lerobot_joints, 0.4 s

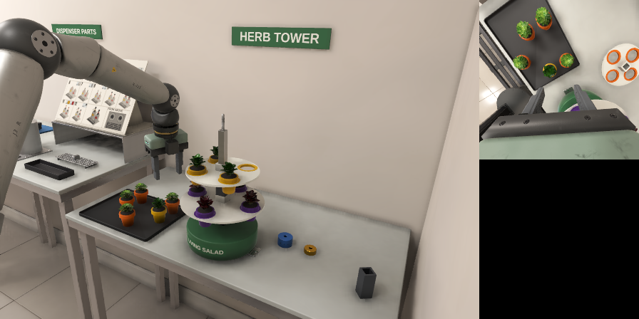R joints -30 38 -27 82 24 59 112, 632 146 175, 8 8 -99, 90 -42 4, 59. Torso joints 436. Base. Camera -58 -470 560, 82 45 -35, 49 -87 2
{"j1.pos": -30.3, "j2.pos": 38.3, "j3.pos": -27.4, "j4.pos": 82.5, "j5.pos": 24.3, "j6.pos": 59.2, "j7.pos": 111.9, "grip.pos": 53, "t1.pos": 436.4, "forward.pos": 0.0, "left.pos": 0.0, "turn_left.pos": 0.0}

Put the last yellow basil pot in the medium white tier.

{"j1.pos": -31.5, "j2.pos": 40.9, "j3.pos": -25.0, "j4.pos": 90.4, "j5.pos": 33.3, "j6.pos": 46.6, "j7.pos": 119.0, "grip.pos": 53, "t1.pos": 436.5, "forward.pos": 0.0, "left.pos": -0.2, "turn_left.pos": 0.0}
